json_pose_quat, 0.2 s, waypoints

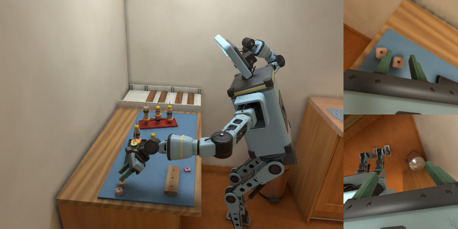R 157 -396 1195, 0 0 -100, 1 -100 0, 110. L 563 736 957, 61 37 -70, 54 -84 2, 40. Base. Camera 29 1569 1761, 30 -84 -45, -94 -34 2
{"right": {"position": [0.157, -0.396, 1.195], "rotation": [0.000, 1.000, 0.003, 0.001], "gripper": 0.110}, "left": {"position": [0.563, 0.736, 0.957], "rotation": [0.098, -0.884, -0.266, -0.373], "gripper": 0.040}, "base": [0.000, 0.000, 0.000]}

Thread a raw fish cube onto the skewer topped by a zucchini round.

{"left": {"position": [0.562, 0.736, 0.954]}}
